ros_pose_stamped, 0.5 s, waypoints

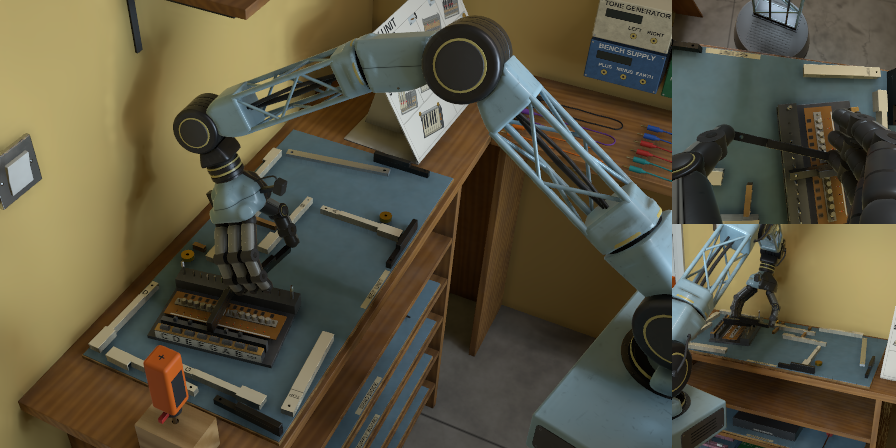R 718 224 106, -46 -3 -89, -25 96 10, 121, tips 0 -76 176, 30 68 179, 0 68 178, -30 71 178. Camera -124 1021 1223, 49 -57 -67, -76 -65 0
pose: {position: {x: 0.7183, y: 0.2240, z: 0.1059}, orientation: {x: 0.135, y: -0.962, z: -0.017, w: 0.238}}
gripper: {position: 0.1206}
thumb: {thumb_x: 0.0000, thumb_y: -0.0758, thumb_z: 0.1756}
index: {index_x: 0.0303, index_y: 0.0684, index_z: 0.1786}
middle: {middle_x: 0.0000, middle_y: 0.0682, middle_z: 0.1783}
ring: {ring_x: -0.0303, ring_y: 0.0706, ring_z: 0.1775}

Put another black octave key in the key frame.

pose: {position: {x: 0.6932, y: 0.2893, z: 0.0941}, orientation: {x: 0.288, y: -0.909, z: 0.001, w: 0.301}}
gripper: {position: 0.1176}
thumb: {thumb_x: 0.0000, thumb_y: -0.0720, thumb_z: 0.1764}
index: {index_x: 0.0303, index_y: 0.0684, index_z: 0.1785}
middle: {middle_x: 0.0000, middle_y: 0.0686, middle_z: 0.1782}
ring: {ring_x: -0.0303, ring_y: 0.0656, ring_z: 0.1788}
